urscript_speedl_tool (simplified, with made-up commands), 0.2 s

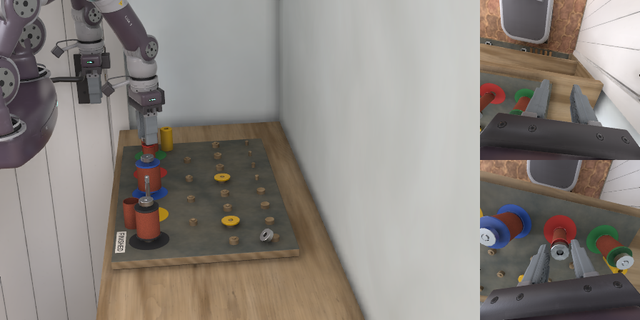R -242 678 1748, 0 100 0, -48 0 88, 39. L -398 635 1940, 0 100 1, -10 -1 100, 38. Base. Camera 798, -1 39 92, 100 2 0

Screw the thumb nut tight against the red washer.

right: speedl(in_tool([0.001, 0.003, 0.003, 0.00, 0.00, -2.04]), a=5)
right: rq_move(150)
left: speedl(in_tool([0.000, 0.000, 0.000, 0.00, 0.00, 0.00]), a=5)
left: rq_move(152)
set_base([0.000, 0.000, 0.00])
